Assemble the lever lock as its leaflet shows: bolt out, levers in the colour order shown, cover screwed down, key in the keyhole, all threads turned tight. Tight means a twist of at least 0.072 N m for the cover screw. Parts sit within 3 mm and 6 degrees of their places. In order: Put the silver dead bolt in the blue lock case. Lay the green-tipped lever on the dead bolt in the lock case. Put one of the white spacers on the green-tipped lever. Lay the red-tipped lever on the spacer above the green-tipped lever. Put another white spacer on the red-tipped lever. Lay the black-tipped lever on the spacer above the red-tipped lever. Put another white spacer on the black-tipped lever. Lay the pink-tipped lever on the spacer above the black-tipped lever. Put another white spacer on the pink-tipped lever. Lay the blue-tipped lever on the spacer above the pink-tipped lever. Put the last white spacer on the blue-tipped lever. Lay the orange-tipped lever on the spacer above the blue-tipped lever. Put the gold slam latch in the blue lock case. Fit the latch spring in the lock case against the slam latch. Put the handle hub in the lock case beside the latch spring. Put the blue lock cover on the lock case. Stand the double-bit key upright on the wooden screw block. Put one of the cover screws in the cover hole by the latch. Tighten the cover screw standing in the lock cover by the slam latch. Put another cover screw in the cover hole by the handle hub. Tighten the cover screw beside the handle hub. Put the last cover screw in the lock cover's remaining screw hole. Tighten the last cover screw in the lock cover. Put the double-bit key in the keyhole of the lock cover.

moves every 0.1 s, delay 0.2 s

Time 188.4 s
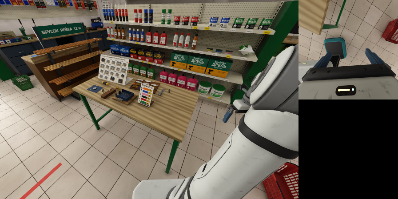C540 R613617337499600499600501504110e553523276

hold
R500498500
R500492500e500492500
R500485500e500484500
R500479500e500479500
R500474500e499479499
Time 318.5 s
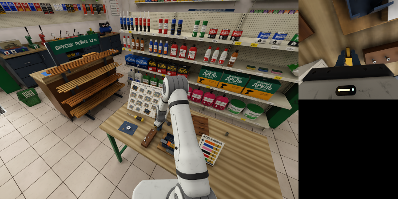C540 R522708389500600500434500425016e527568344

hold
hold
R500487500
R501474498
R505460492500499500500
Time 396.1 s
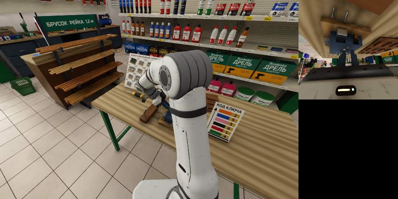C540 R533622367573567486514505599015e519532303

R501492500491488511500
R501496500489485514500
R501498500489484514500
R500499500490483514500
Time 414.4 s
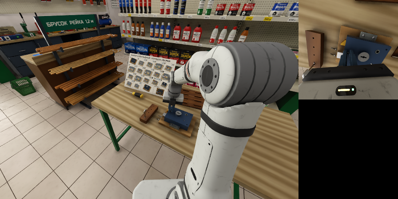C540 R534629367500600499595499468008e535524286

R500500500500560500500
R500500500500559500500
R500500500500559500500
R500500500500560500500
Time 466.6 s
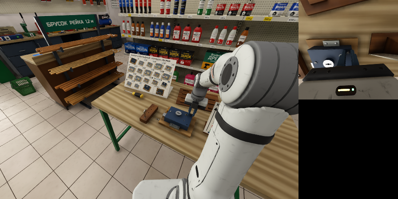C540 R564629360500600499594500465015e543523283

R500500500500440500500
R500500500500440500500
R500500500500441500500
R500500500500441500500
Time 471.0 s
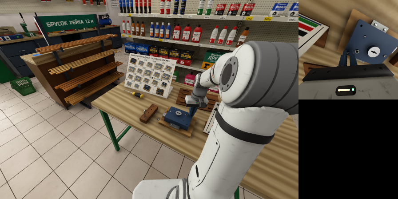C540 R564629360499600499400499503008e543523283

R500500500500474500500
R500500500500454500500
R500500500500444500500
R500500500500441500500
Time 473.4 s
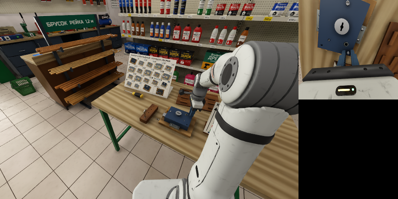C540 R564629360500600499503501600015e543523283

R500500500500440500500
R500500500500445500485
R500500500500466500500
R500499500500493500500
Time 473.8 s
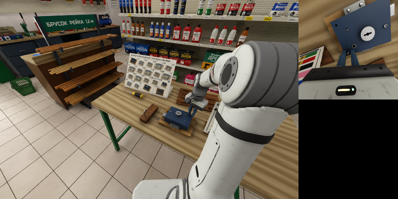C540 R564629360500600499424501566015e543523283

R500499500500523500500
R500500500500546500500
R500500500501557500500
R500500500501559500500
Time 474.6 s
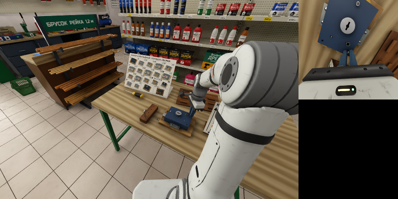C540 R564629360500600499508501600008e543523282

R500500500500560500500
R500500500500560500500
R500500500500560500500
R500499500500559500500
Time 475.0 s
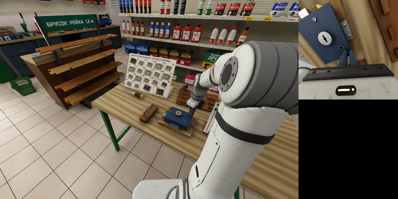C540 R564629360500600499582500557008e543523283

R500499500500559500500
R500499500500560500500
R500499500501560500500
R500499500501560500500
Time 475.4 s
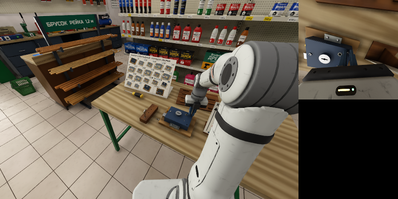C540 R564629360500600499596500472008e543523283

R500499500500560500500
R500499500500560500500
R500499500500560500500
R500499500500560500500
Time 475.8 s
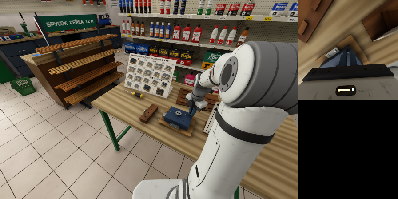C540 R564629360500600499538499407008e543523283

R500499500501560500500
R500499500501559500500
R500499500500559500500
R500499500500560500500
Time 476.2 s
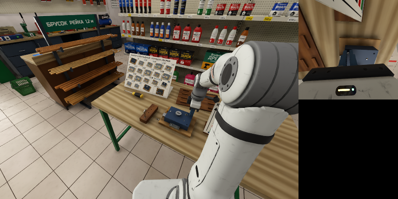C540 R564629360500600499452499412008e543523283

R500499500500560500500
R500499500500556500500
R500499500500535500500
R500499500500513500500
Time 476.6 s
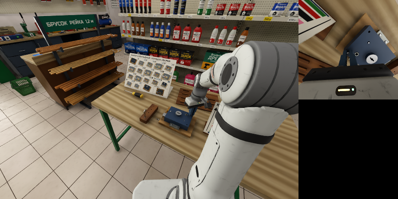C540 R564629360500600499402499482008e543523283

hold
hold
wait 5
R500498500500499500510
R500498500500494500507
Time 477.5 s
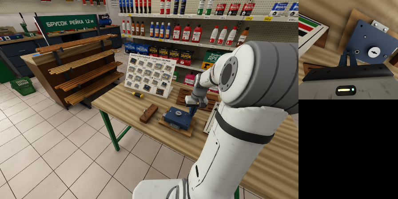C540 R564629360499600499400499503008e543523283

R500498500500475500500
R500500500500454500500
R500501500500444500500
R500500500500441500500
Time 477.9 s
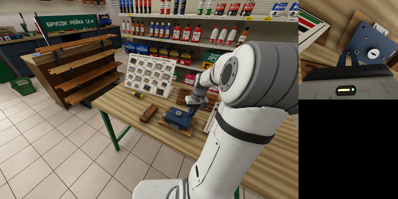C540 R564628360500600499401499486015e543523283

R500500500500440500500
R500500500500440500500
R500500499500440500500
R500499499500440500500
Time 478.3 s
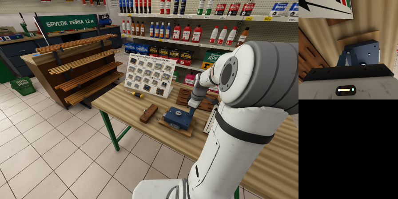C540 R564629360500600499446499416015e543523283

R500500500500440500500
R500500500500441500500
R500500500499441500500
R500500500499440500500
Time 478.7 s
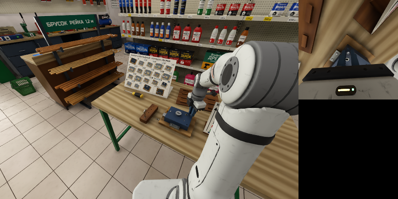C540 R564628360500600500532500405015e543523282

R500500500500440500500
R500500500500440500500
R500499499500440500500
R500500500500440500500
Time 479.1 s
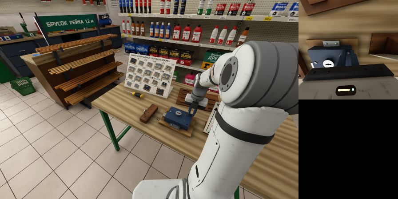C540 R564629360500600499594500465015e543523282

R500500500500440500500
R500500500500440500500
R500500500500441500500
R500500500500441500500
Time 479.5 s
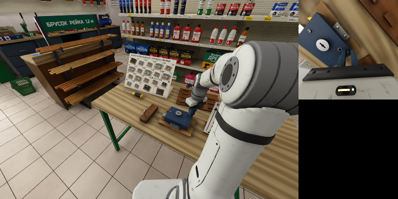C540 R564629360500600499586501551015e543523282

R500500500500440500500
R500499500500440500500
R500499500500440500500
R500500500500440500500
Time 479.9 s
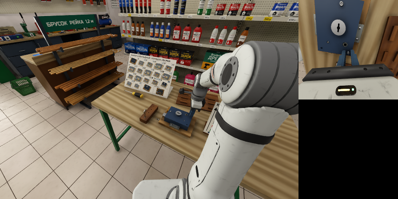C540 R564629360499600499514501599015e543523282

R500500500500440500500
R500500500501445500485
R500500500501466500500
R500500500500493500500
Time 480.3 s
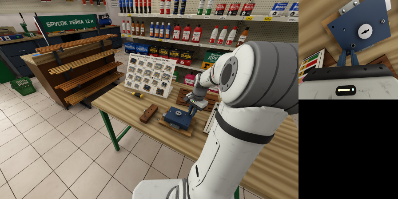C540 R564629360499600499432501573015e543523283

R500500500500523500500
R500499500500546500500
R500499500500557500500
R500499500500559500500
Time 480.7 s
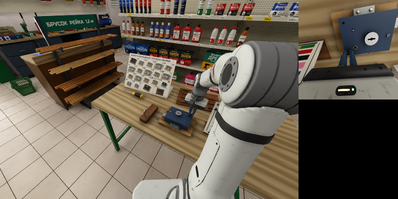C540 R564629360500600499422500562007e543523282

R500499500500560500500
R500499500500560500500
R500499500500560500500
R500499500500560500500
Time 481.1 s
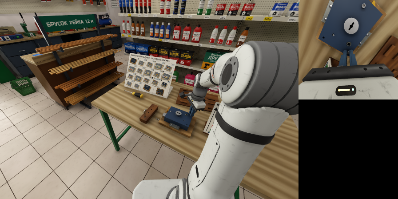C540 R564629360500600499496501600007e543523282

R500499500500560500500
R500499500500559500500
R500499500500559500500
R500499500500560500500
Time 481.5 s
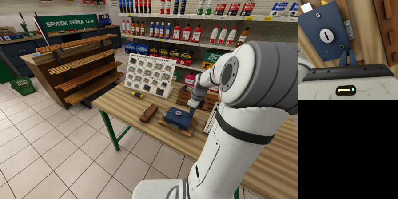C540 R564629360500600499576501565007e543523282

R500499500500560500500
R500499500500560500500
R500499500500560500500
R500499500500560500500
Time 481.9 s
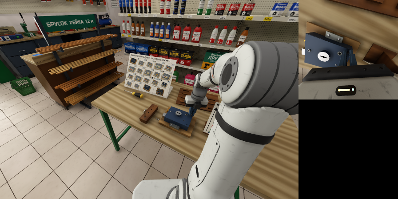C540 R564629360500600499598500482007e543523283

R500499500500560500500
R500499500500560500500
R500499500500560500500
R500499500500559500500
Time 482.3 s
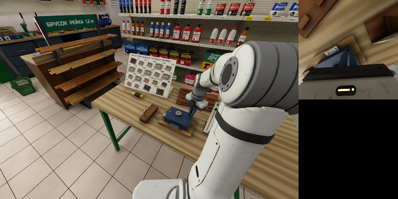C540 R564629360500600499548499412007e543523283

R500499500500559500500
R500499500500560500500
R500499500500560500500
R500499500500560500500
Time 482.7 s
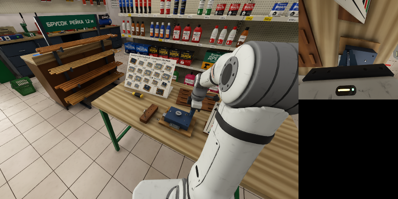C540 R564629360499600499462499407007e543523283

R500499500500560500500
R500499500500556500500
R500499500500535500500
R500499500500513500500
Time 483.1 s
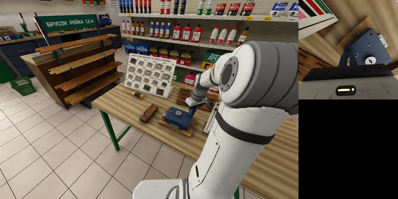C540 R564629360499600499404499472007e543523282

hold
hold
R500499500500498500510
R500499500500494500508
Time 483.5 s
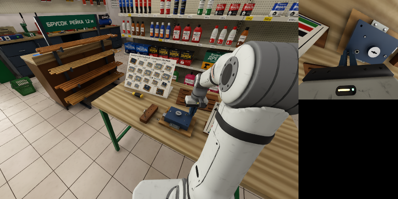C540 R564629360500600499400500503007e543523282

R500499500500476500500
R500499500500457500500
R500500500500447500500
R500500500500444500500
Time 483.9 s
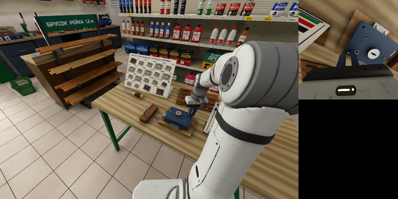C540 R564629360500600499401499487015e543523282

R500500500500444500500
R500500500500444500500
R500500500500443500500
R500500499500443500500
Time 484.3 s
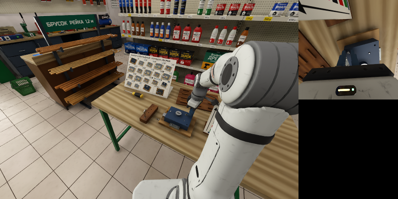C540 R564629360500600499441499419015e543523282

R500500499500444500500
R500499500500444500500
R500500500500444500500
R500500500500444500500
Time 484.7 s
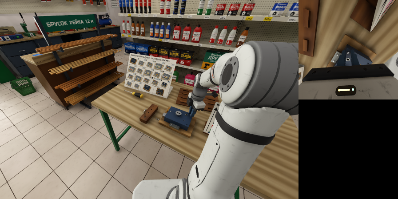C540 R564629360500600499521500402015e543523282

R500500500500443500500
R500500500500443500500
R500500500500444500500
R500500500500444499500
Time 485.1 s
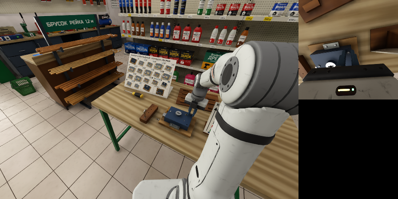C540 R564629360499600500587500451015e543523282

R500499500500443499500
R500499500500447500485
R500500500500468500500
R500500500500494500500
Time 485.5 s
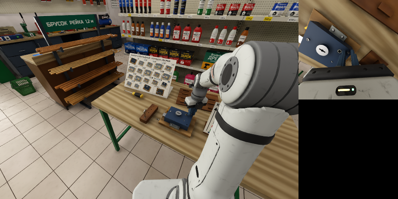C540 R564629360500600499595500532015e543523282

R500500500500520500500
R500500500500539500500
R500500500500548500500
R500500500500550500500
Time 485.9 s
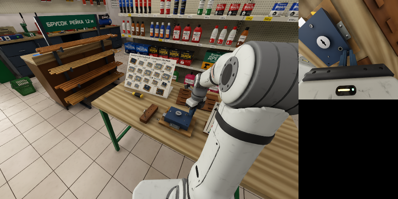C540 R564629360500600499589501547008e543523282

R500500500500550500500
R500500500500551500500
R500500500500551500500
R500499500500551500500
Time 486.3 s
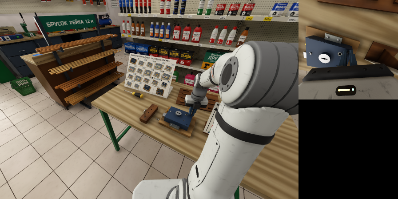C540 R564629360500600499597500476008e543523282

R500499500500551500500
R500499500500551500500
R500499500500550500500
R500499500501550500500
